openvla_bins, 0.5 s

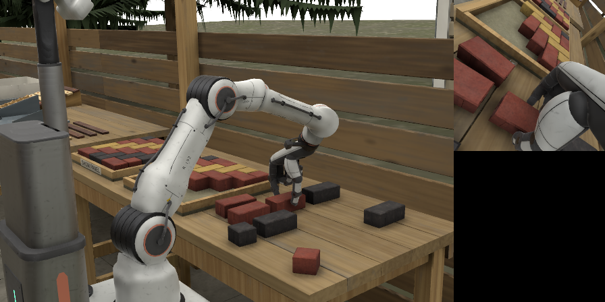R 184 141 1788, 3 97 24, -58 -18 80, 38, tips 22 26 177, 21 107 178, 9 62 105, -14 57 94, -31 56 85. Base. Camera 630, -3 -97 -25

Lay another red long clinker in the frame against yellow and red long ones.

128 128 128 128 128 128 34 128 136 128 128 118 128 128 128 128 128 128 128 128 128 128 128 128 128
